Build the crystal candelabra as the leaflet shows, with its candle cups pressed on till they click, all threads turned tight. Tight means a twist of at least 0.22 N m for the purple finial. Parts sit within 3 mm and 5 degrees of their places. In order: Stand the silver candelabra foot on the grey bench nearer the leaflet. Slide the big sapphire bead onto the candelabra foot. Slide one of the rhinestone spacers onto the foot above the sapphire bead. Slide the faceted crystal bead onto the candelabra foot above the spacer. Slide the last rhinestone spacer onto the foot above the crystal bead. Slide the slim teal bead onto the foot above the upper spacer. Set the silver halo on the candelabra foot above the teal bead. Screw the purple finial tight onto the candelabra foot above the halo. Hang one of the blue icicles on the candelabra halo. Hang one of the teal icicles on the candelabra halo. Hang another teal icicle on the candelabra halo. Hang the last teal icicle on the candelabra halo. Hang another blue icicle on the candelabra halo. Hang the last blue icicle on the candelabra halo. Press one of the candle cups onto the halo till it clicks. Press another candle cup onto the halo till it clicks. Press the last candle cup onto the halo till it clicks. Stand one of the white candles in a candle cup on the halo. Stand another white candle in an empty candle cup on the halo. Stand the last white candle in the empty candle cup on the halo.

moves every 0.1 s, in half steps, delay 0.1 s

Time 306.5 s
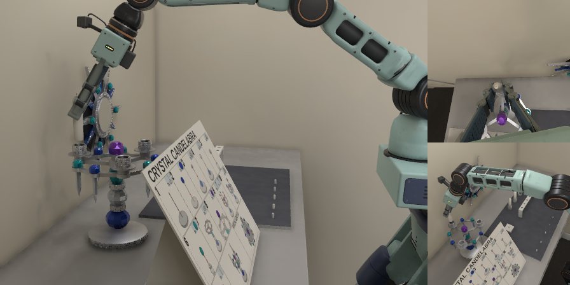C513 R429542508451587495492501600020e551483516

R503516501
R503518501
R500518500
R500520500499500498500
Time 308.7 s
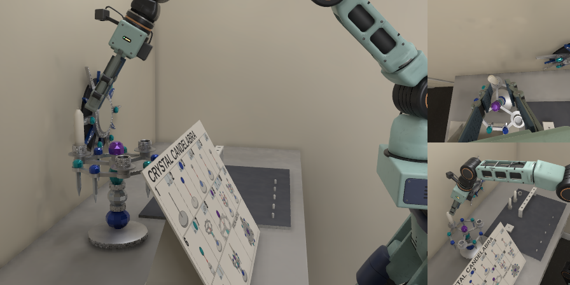C513 R439537515452588496495501600037e560471517

R545518601501514497500
R543518602501516497500
R545518601501516497500
R545518601501516497500
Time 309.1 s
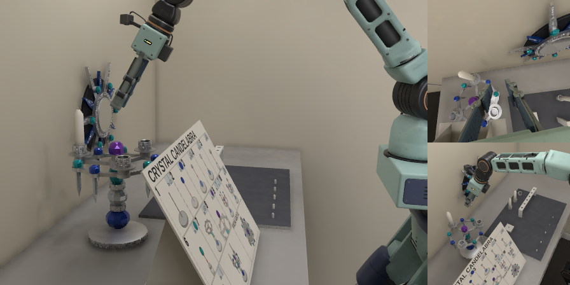C513 R448540536453588501506501600037e567464522

R546518603501516497500
R544518599501516497500
R544518599501518497500
R544518599500518496500
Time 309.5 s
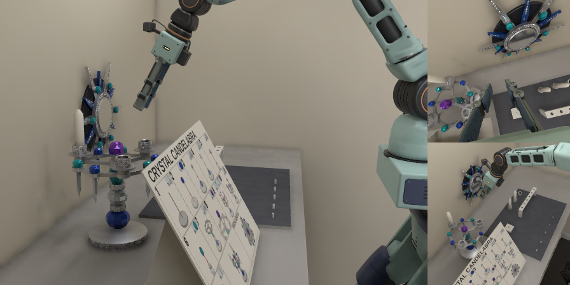C513 R458544558454589507518501598037e572460529

R545518601501518497500
R543520597499518498500
R544528595501518497500
R540536592501516497500
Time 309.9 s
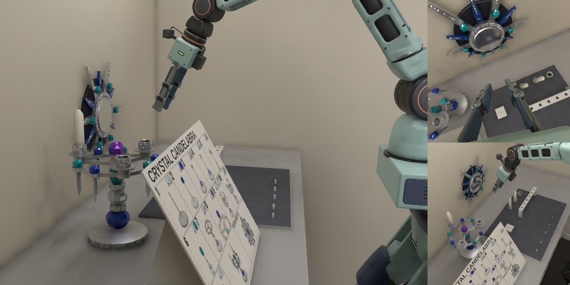C513 R468548580457590513531501595037e574458535

R535552583501514497500e484512522
R534566577501514497500
R531574570499514498500
R533578571499514498500
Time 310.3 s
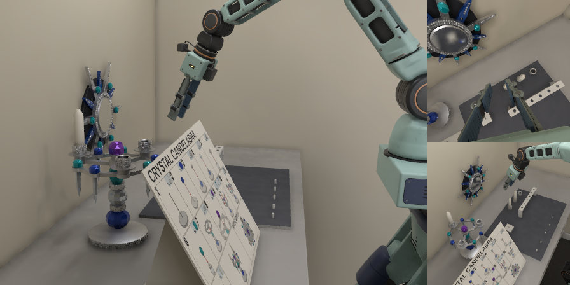C513 R477559599461590517541500591037e571461541

R531576567502512499500
R529570562502510499500
R520552546500508500500
R514534531500506500500
